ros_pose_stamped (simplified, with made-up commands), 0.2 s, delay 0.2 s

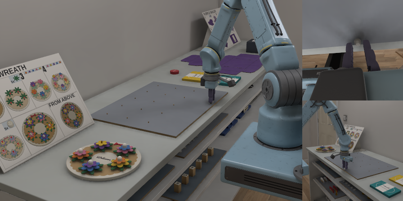R 400 -258 31, 0 0 -100, 11 -99 0, 21. Base. Camera -142 1138 563, 48 -81 -34, -86 -51 -3
pose: {position: {x: 0.3998, y: -0.2577, z: 0.0308}, orientation: {x: -0.999, y: -0.054, z: 0.002, w: 0.001}}
gripper: {position: 0.0214}
base: {forward: 0.0000, left: 0.0000, turn_left: 0.000}

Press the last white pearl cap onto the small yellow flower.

pose: {position: {x: 0.3996, y: -0.2609, z: 0.0231}, orientation: {x: -0.999, y: -0.053, z: 0.002, w: 0.000}}
base: {forward: 0.0000, left: 0.0001, turn_left: 0.000}
